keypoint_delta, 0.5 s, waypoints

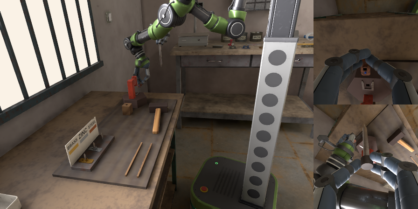R 5 176 1217, -30 92 -25, 59 -2 -81, 13, tips 0 -15 146, 12 15 146, -12 14 146. L -115 407 1231, -11 99 -6, 93 9 -36, 0, tips 0 8 145, 12 0 144, -12 -12 148. Base. Camera 1300, -2 42 91, 100 6 0

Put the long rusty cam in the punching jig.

R500500500507500490493500510t500510496i500488495m500493497 L487515467509500495509501495t500489495i500503499m500512495 B500500500
